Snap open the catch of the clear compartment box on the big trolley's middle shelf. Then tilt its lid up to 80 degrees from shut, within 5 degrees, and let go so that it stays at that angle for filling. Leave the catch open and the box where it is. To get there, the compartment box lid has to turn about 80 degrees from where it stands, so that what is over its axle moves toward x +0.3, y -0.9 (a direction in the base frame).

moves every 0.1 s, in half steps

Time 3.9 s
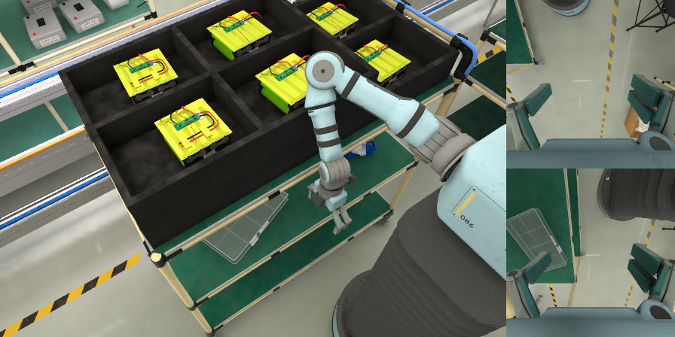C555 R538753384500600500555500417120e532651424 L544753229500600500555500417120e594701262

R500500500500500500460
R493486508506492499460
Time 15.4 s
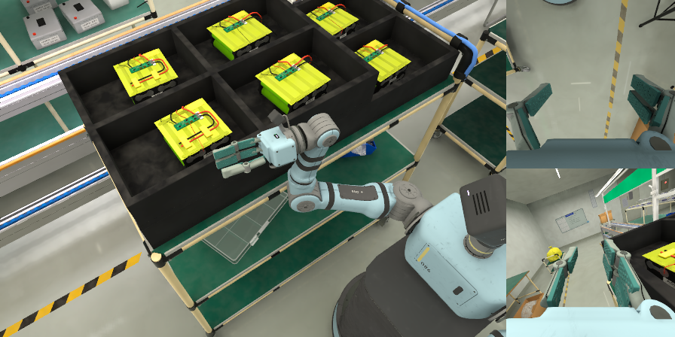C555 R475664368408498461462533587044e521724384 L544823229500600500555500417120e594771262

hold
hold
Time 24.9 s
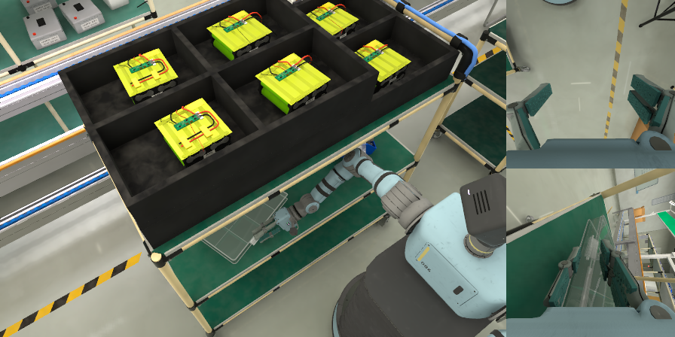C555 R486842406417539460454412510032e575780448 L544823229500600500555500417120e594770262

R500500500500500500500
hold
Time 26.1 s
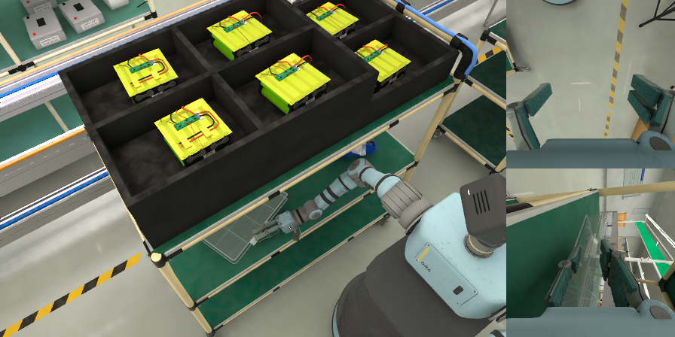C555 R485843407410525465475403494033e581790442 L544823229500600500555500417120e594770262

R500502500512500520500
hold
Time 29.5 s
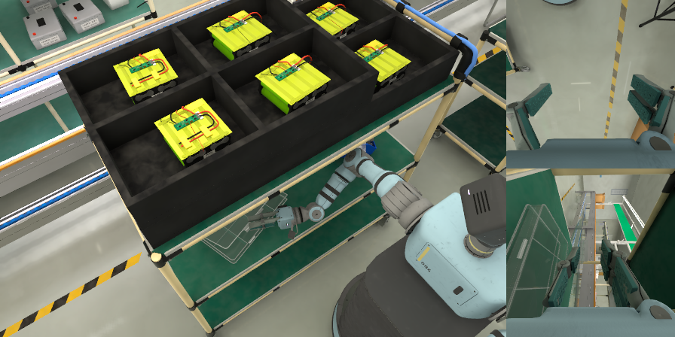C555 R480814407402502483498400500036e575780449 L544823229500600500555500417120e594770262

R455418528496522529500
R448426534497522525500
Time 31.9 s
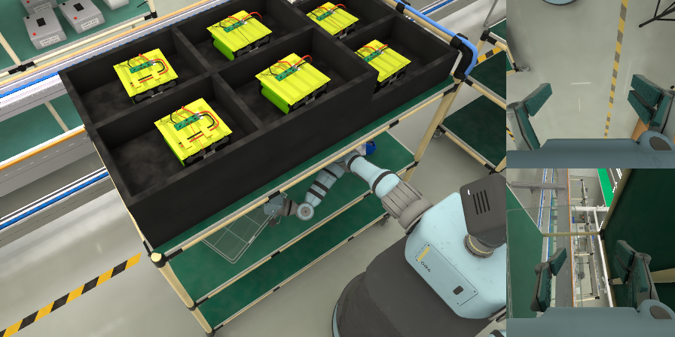C555 R471790420403483516517401497080e565773449 L544823229500600500555500417120e594770262

R568508485
R547504492
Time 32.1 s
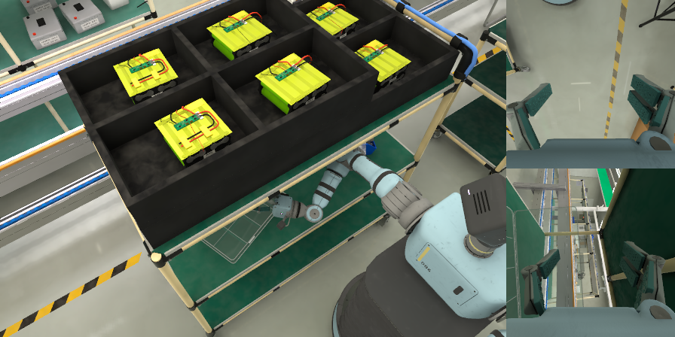C555 R478791418403483516517401497100e567772450 L544823229500600500555500417120e594770262

R526502497
R508500498
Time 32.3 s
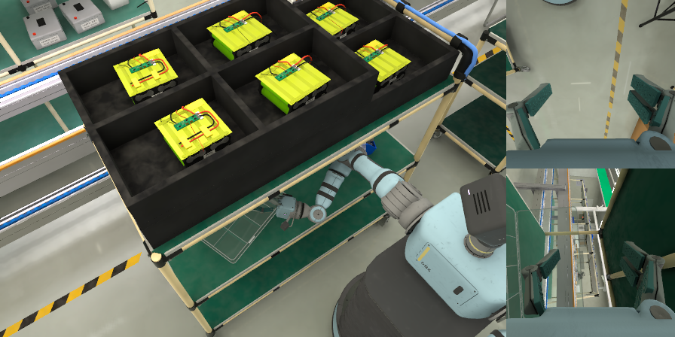C555 R481791418403483516517402497100e569772451 L544823229500600500555500417120e594770262

hold
hold
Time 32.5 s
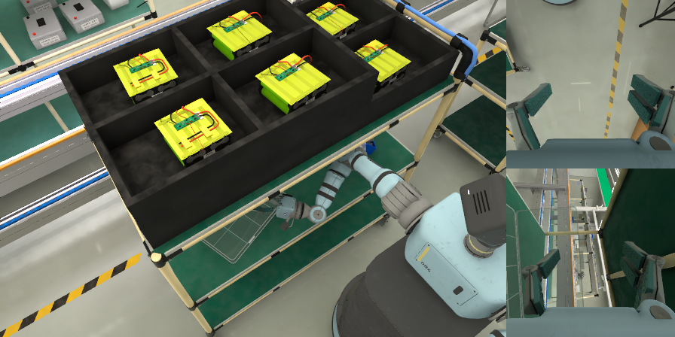C555 R481791418403482516517402497100e569773451 L544823229500600500555500417120e594770262

hold
hold
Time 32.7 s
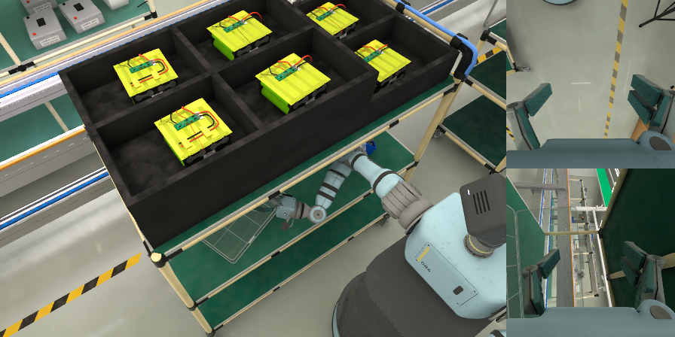C555 R481791418403482516517402497100e569773451 L544823229500600500555500417120e594770262

hold
hold
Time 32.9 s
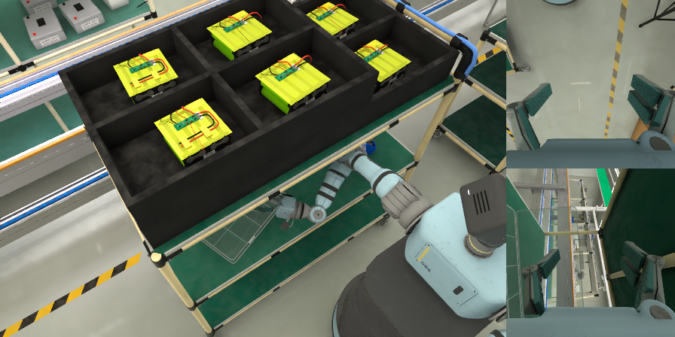C555 R481791418403482516517402497100e569773451 L544823229500600500555500417120e594770262

hold
hold
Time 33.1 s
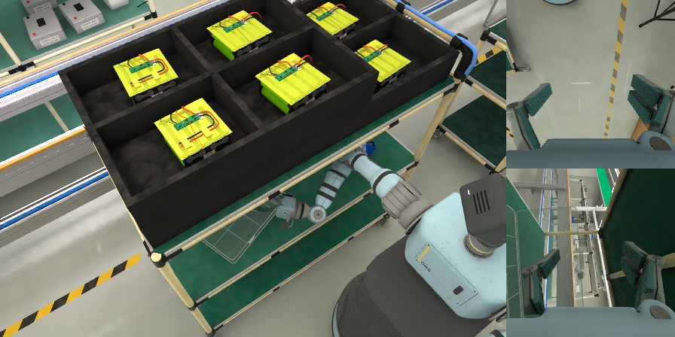C555 R481791418403482516517402497100e569773451 L544823229500600500555500417120e594770262

done
